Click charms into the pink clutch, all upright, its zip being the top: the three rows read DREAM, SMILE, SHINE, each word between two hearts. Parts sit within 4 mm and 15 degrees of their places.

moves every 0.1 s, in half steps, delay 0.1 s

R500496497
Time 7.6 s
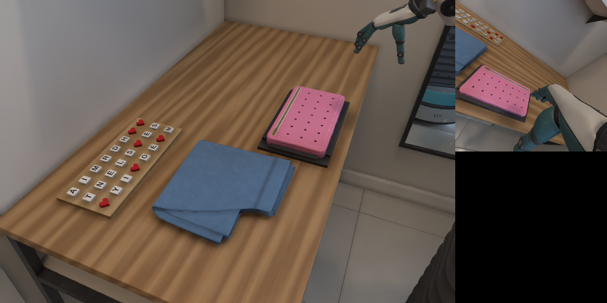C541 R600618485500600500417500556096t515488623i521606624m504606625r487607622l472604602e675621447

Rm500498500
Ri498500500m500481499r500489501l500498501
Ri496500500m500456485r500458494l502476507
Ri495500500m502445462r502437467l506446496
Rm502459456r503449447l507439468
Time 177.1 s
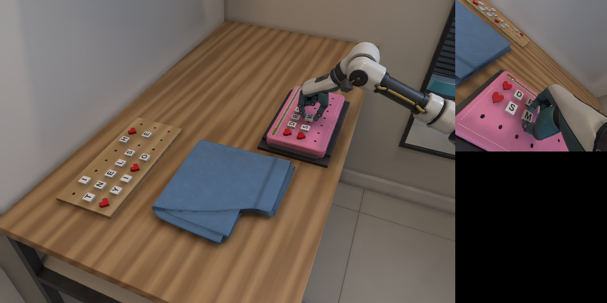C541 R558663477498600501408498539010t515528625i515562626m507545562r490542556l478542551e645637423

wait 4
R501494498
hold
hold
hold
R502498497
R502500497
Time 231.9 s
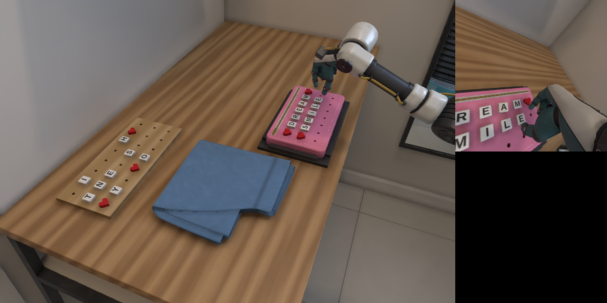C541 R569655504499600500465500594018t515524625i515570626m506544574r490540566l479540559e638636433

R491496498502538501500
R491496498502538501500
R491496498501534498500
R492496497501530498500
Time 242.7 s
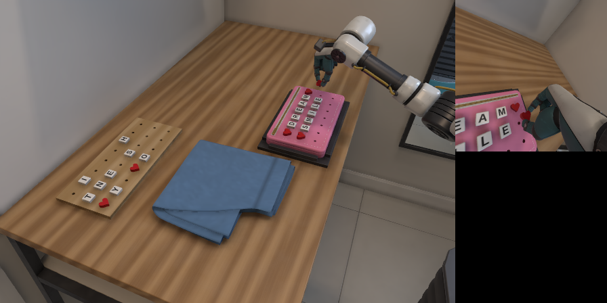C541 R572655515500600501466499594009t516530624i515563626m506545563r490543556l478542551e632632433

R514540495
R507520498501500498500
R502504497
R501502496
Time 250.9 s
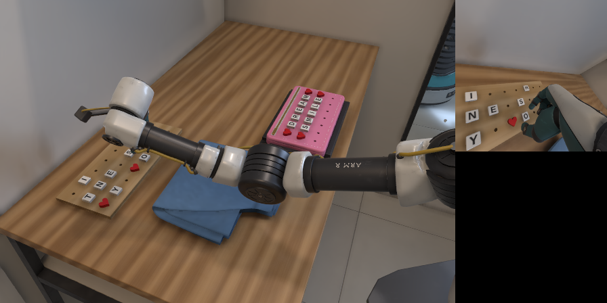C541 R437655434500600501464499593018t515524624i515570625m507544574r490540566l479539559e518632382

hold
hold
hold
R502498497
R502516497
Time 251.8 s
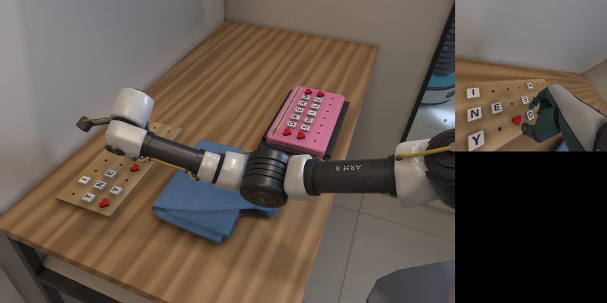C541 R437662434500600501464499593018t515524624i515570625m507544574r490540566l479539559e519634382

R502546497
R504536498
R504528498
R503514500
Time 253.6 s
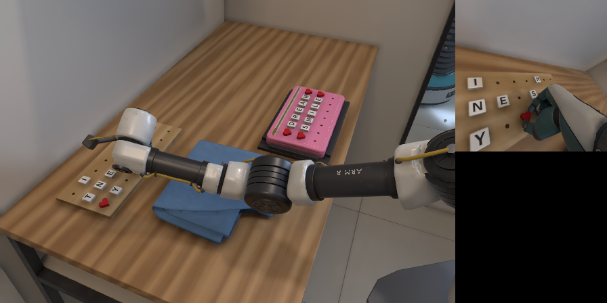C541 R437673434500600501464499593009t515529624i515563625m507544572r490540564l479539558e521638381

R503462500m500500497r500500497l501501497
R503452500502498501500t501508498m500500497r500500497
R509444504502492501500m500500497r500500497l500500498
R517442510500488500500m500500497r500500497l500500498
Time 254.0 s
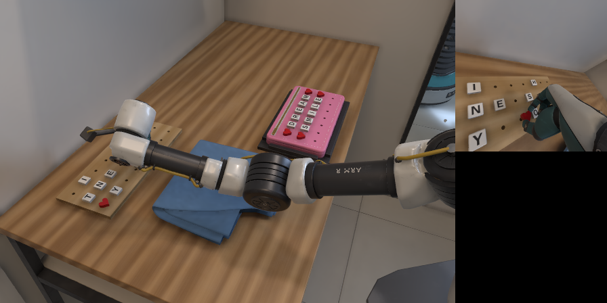C541 R437665434500600501462499592009t515530624i515563625m507544568r490540560l479540555e521637382

R529446521500480500500
R536452529499474502500m500500497r500501498l500501498
R542464531500470500500
R540472530500470500500m500500497r499501498
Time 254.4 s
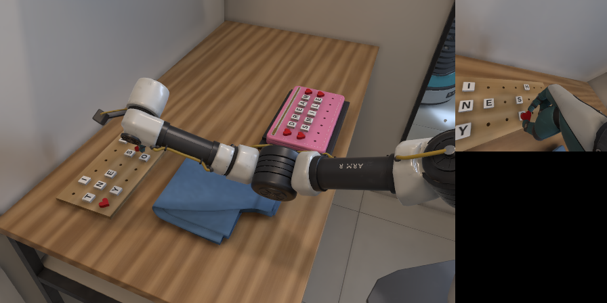C541 R443656439499600501448498585009t515530624i515563625m507544565r491541558l479540552e528638393

R532484524498476499500
R523492517500482500500m500501498r500501499l500501499
R514496508500490500500
hold
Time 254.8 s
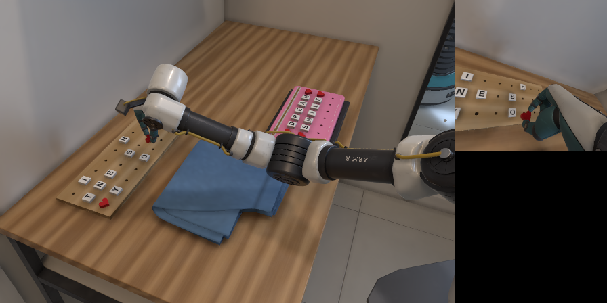C541 R448655443500600501437499578009t515530624i515563625m507545563r490541557l478541552e534638400

Rr499502499
hold
hold
B497502498
B490506491
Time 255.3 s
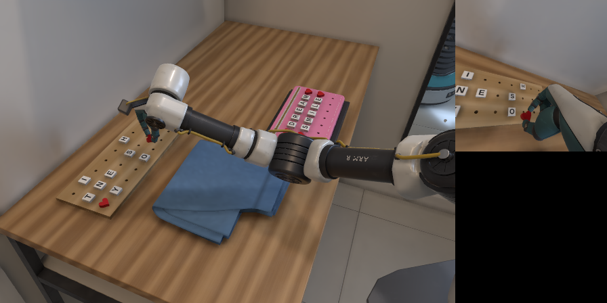C541 R448655443500600501437499578009t515530624i515563625m507545562r490543556l478542551e535638401

B480513482
B469520472
B459526464
B452530458
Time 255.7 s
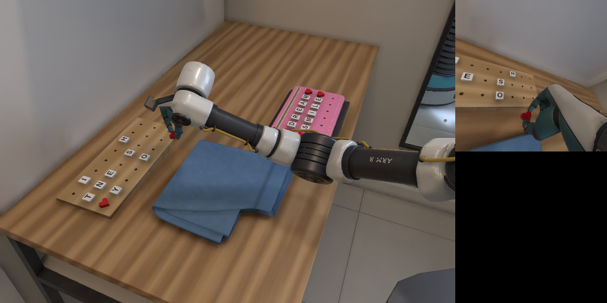C541 R467655448500600501442499581009t515530624i515563625m507545562r490543556l478541551e549638402

R504496498499498502500 B448534454
B446536452
R500498497500500500500 B447535452
B449533453
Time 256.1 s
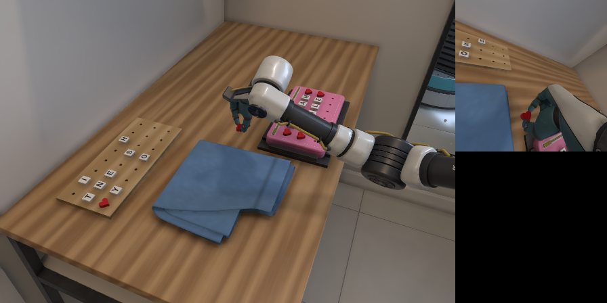C541 R513655455499600501453499588009t515530624i515563625m507545562r490543556l478541551e586638398

B454530458
B460526464
B470520473
R496500499 B480513481
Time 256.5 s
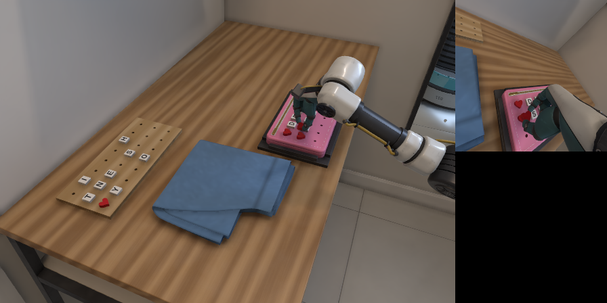C541 R555654456499600501465499594009t515530624i515563625m507545562r490543556l478541551e624638389

B491506491
hold
hold
hold
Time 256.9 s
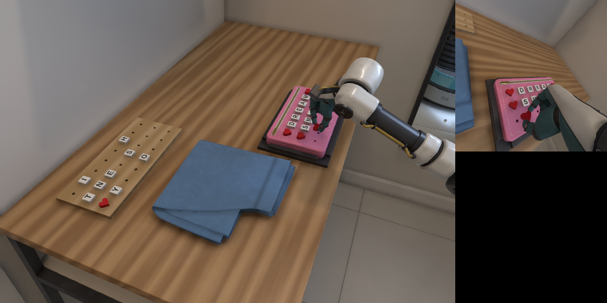C541 R559655456500600501466499594009t515530624i515563625m507545562r490543556l478541551e627638387

hold
hold
hold
hold
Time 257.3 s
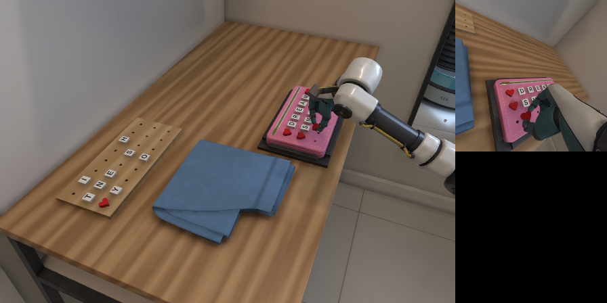C541 R559655456500600501466499594009t515530624i515563625m507545562r490543556l478541551e627638387

hold
hold
hold
R504518495501500498500
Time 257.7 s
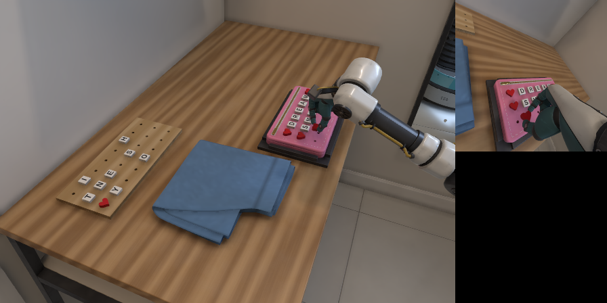C541 R559655456500600501466499594009t515530624i515563625m507545562r490543556l478541551e627638387

R503538492
R503540492
R502522497
R502506497
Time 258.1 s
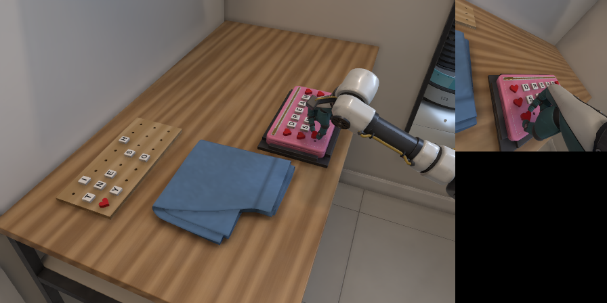C541 R559662455501600501466499594009t515530624i515563625m507545562r490543556l478541551e629641386

R502500497
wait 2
R501498498501500498500
R501500498
R502504497
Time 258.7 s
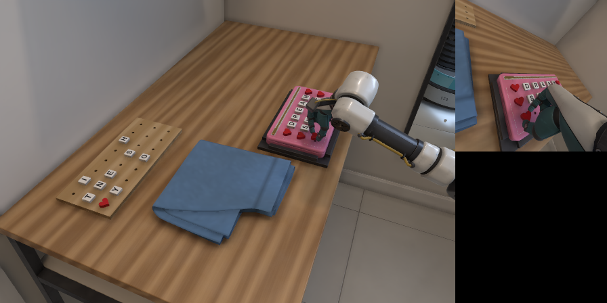C541 R559663455501600502466499594009t515530624i515563625m507545562r490543556l478541551e629641386

R502506497
R502506497
R502504497
hold
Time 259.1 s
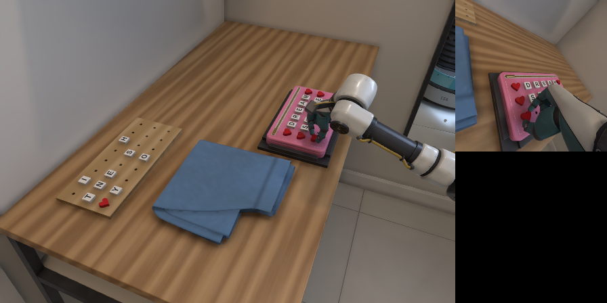C541 R559664455501600502466499594009t515530624i515563625m507545562r490543556l478541551e629642386

hold
hold
Rt501504499i500496499
Rt501500500i500499500
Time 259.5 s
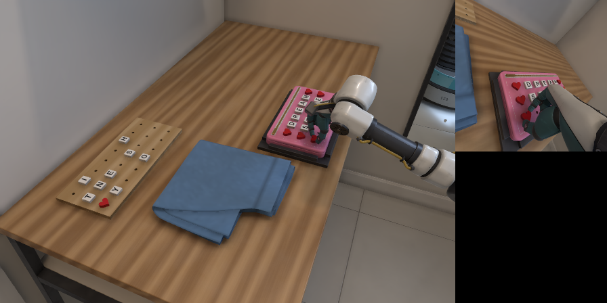C541 R559665455501600502466499594010t515530624i515564625m507545562r490543556l478541551e629642386

Rt500498500i500502500
Rt500496500i500504500
Rt500496500
Ri500503500m500500501
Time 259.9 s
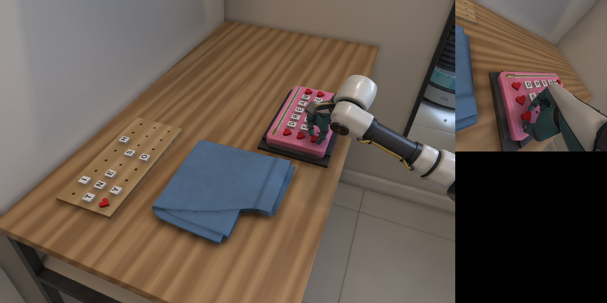C541 R559665455501600502466499594014t515527624i515567625m507545562r490543556l478541551e629642386

Rt500498500i500502500m500499505r500499502l500499504
Rm500499506r500498506l500499503
R501490498i500501500m499500506r500499504l501498506
R501478498m499500506r500499506l501499504
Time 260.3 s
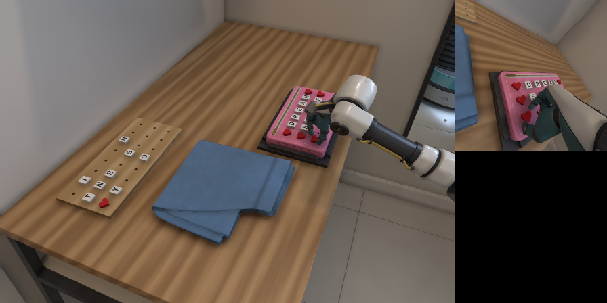C541 R559665455501600502466499594017t515524624i515569625m507544567r490541560l478540554e629642386

R505470489m500500505r500499505l500500503
R513474475500500503500m500499504r500498503l500500502
R518486466499500504500m500500502r500500502
R519498467r500500501
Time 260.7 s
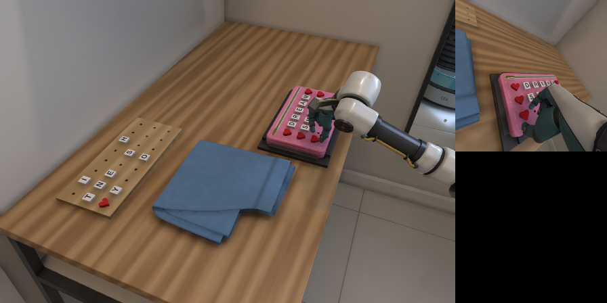C541 R561661452500600502466498594017t515524624i515570625m506543573r490540565l478539559e634642387

R513502475m500500501l501500501
Rm500500501
hold
hold
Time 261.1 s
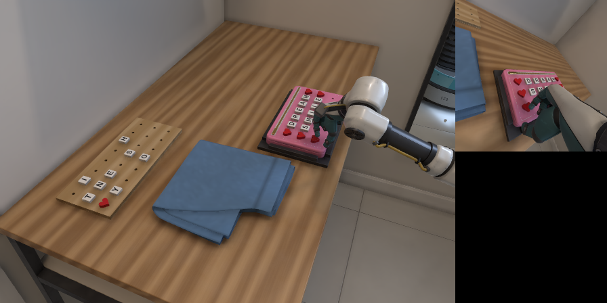C541 R562662449499600502466498594017t515524624i515570625m506543574r490540566l479539559e637643388

hold
R502510497
R502524497
R502532497
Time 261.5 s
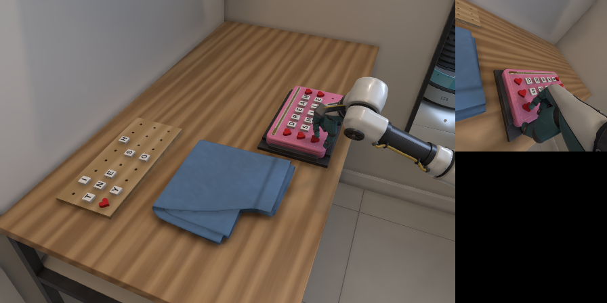C541 R562663449499600502466498594017t515524624i515570625m506543574r490540566l479539559e637643388

R504536495
R504538495
Ri500501501
hold
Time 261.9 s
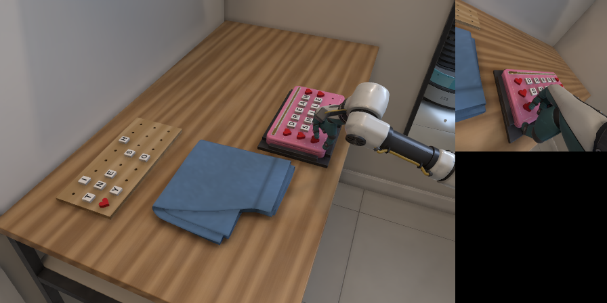C541 R562664449497600505466495594017t515524624i515569625m506543574r490540566l479539559e639645388

hold
hold
R502500494
R501470496i499502502
R492454497494496495500
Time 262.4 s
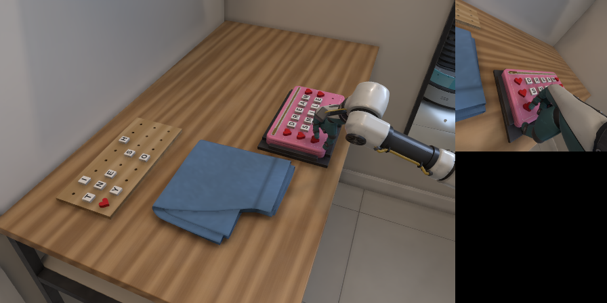C541 R562663449498600503466496594018t515524624i515570625m506543574r490540566l479539559e639644388

R484446498497490498500
R474460495498482499500i500499499
R467472498500476500500
R457486501500472500500
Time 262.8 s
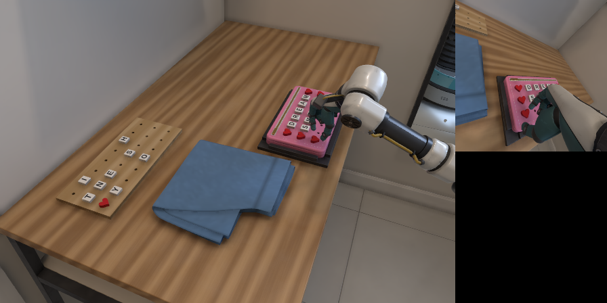C541 R557655449500600501457499590017t515524624i515570626m506543574r490540566l479539559e631641387

R452492505500468500500
R448496504500466500500
R449496505502468501500
R453496503502470501500
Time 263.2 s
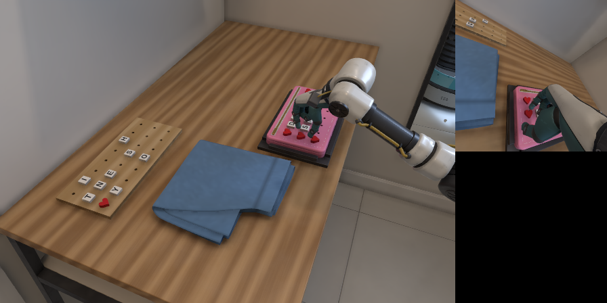C541 R548655450500600500440500580017t515524624i515570625m506543574r490540566l479539559e623638385

R460496500502474501500
R467496501502478501500
R477496501500484500500
R490496500
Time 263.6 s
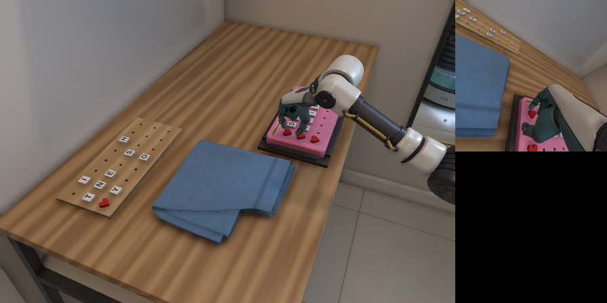C541 R540655451500600501427499569017t515524624i515570625m506543574r490540566l479539559e615633383

R498494499
R502496497502500501500
hold
hold
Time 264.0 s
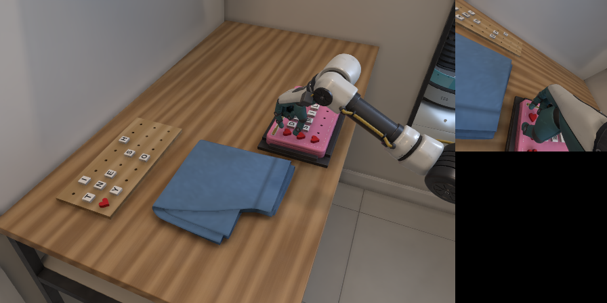C541 R539655451500600501426499567017t515524624i515570625m506543574r490540566l479539559e613632383

hold
B502498502
B507494506
B515487513
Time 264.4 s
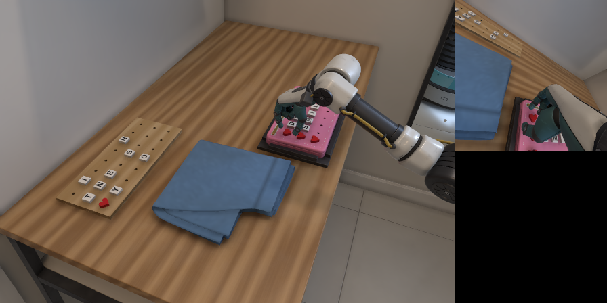C541 R538654451499600501425499567017t515524624i515570625m506543574r490540566l479539559e613632383

B523480520
B530474526
B536469531
B541465536
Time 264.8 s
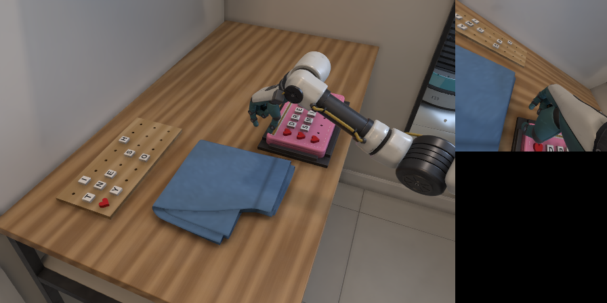C541 R518655454499600501421499562017t515524624i515570625m506543574r490540566l479539559e599631389

B545462540
B546461541
B547461541
B546461541
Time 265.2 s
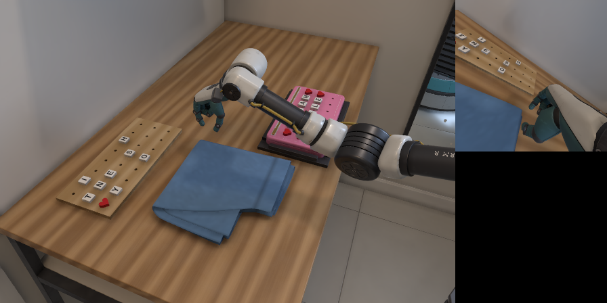C541 R476655454499600501414499551017t515524624i515570625m506543574r490540566l479539559e562631401

B545463539
B540466535
B535470531
B529475527
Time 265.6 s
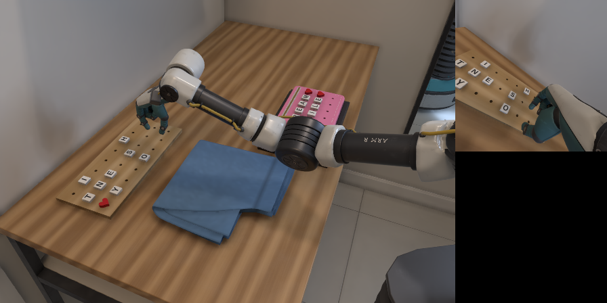C541 R445655451500600501409499542017t515524624i515570625m506543574r490540566l479539559e540632406

B523481520
B515487513
B507494506
hold
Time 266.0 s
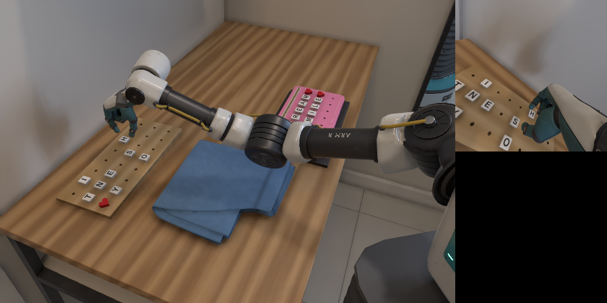C541 R429655447500600501407499537017t515524624i515570625m506543574r490540566l479539559e523632408

hold
hold
hold
hold
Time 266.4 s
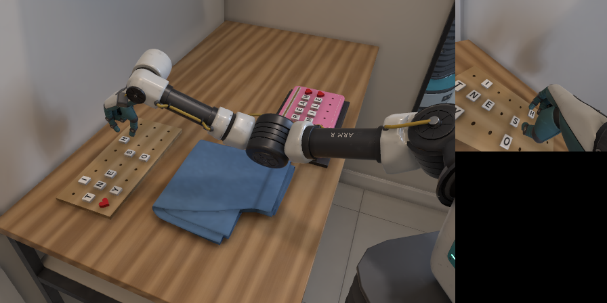C541 R430655447499600501407499537017t515524624i515570625m506543574r490540566l479539559e523632408

hold
hold
hold
hold
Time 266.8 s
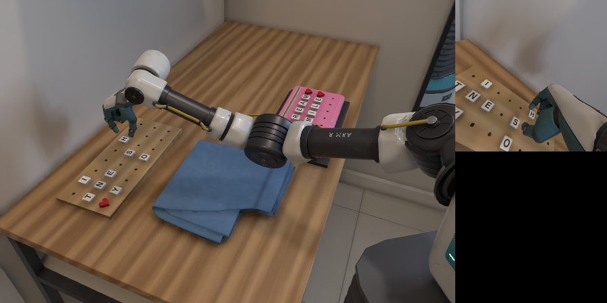C541 R429655447499600501407499537017t515524624i515570625m506543574r490540566l479539559e523632408

hold
R504516498
R506534499
R507548500
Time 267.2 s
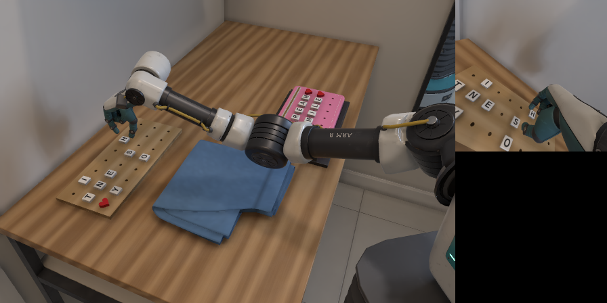C541 R429658447499600501407499537017t515524624i515570625m506543574r490540566l479539559e523633408

R504548501
R506548499
R504546498
R504538498
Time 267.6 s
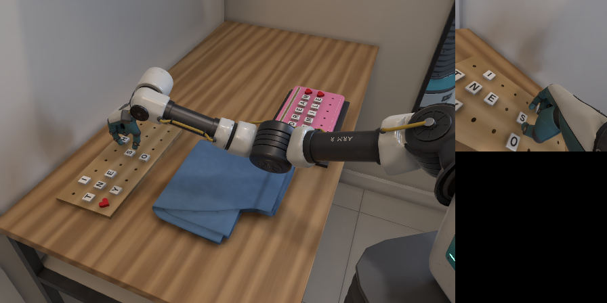C541 R430667448499600501407499537017t515524624i515570625m506543574r490540566l479539559e525636408

R502528497
R504516498
hold
R504500498
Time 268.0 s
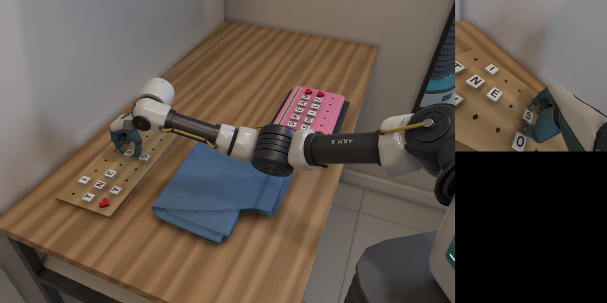C541 R430673448499600501407499537017t515524624i515570625m506543574r490540566l479539559e526638408

hold
Rt500499501
hold
Ri500499500
R504500498t500505500i500495500
R504498498i500495500
Rt500506500i500495500
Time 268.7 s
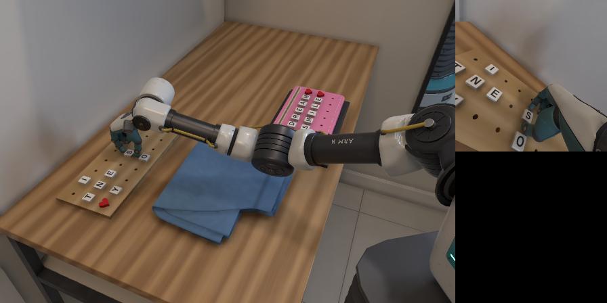C541 R430673448499600501407499537016t515525625i515569625m506543574r490540566l479539559e526638407

Rt500506500i500494500
Rt500506500
Rt500503499i500498499
Rt500507498i501494498m500500499r500500499l500500499
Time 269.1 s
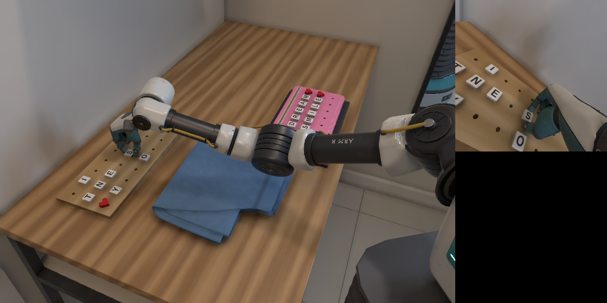C541 R430673448499600501407499537011t515528625i515564626m506543574r490540566l479539559e526638407

Rt501511497i502490497m500500497r500500497l500500497
hold
Rm500500497r500500497
Rm500500497r500500497l501501498
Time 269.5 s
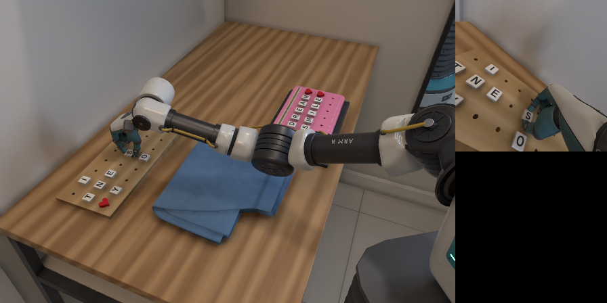C541 R430673448499600501407499537010t515529625i516563625m506544572r490540563l478539557e526638407

Rm500500497l501501498
Rm500500497r500500497l501501498
Rm500500497r500501497l500500498
R504492498
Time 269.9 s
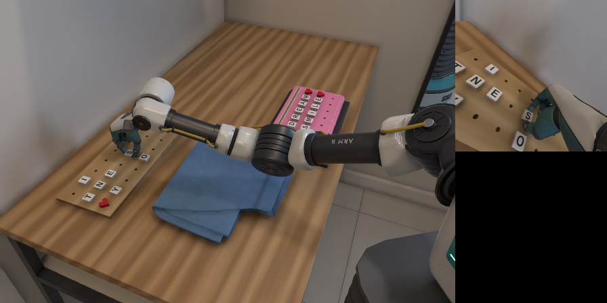C541 R430673448499600501407499537010t515529625i516563625m507544568r490540560l479540555e526638407

R504486498m500500497r500501497l500500498
R503472500
R501456498m500500497r500501498l500501498
R507444498499496502500
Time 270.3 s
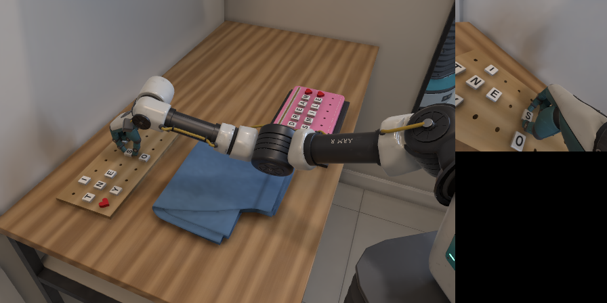C541 R430670448499600501407499537010t515529625i516563625m507544565r490541557l478541552e526637408

R520442497500492500500
R534444498500484500500m500501499r500502499
R548450495500476500500
R555458496500470500500
